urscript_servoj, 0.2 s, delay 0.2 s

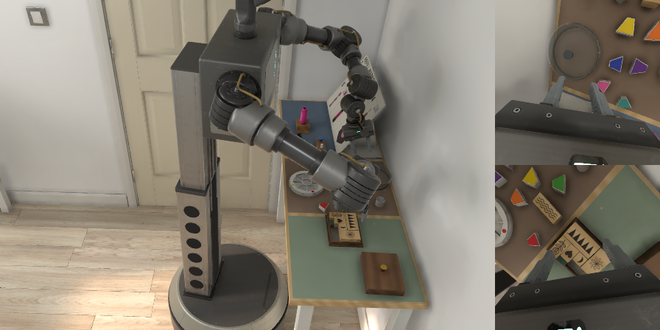R joints 75 21 -116 101 -42 -23 -85, 454 -75 83, 13 29 -95, 92 -40 0, 91. L joints 66 40 -96 111 -66 -43 -107, 481 247 113, 33 -1 -94, -93 -18 -33, 47. Torso joints 909. Base. Camera 315 -1300 1285, -14 75 -65, 98 21 3
servoj([1.3019, 0.3603, -2.0258, 1.7678, -0.7308, -0.3997, -1.4848]) # right
rq_move(45) # right
servoj([1.1434, 0.7018, -1.6735, 1.9352, -1.1440, -0.7466, -1.8663]) # left
rq_move(147) # left
set_torso([0.909])
set_base([0.000, 0.000, 0.0000])

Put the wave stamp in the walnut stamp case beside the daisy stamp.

servoj([1.2592, 0.2773, -1.9656, 1.7906, -0.8406, -0.5741, -1.0875]) # right
servoj([1.1433, 0.7018, -1.6734, 1.9346, -1.1432, -0.7463, -1.8673]) # left
set_base([0.000, 0.000, 0.0004])
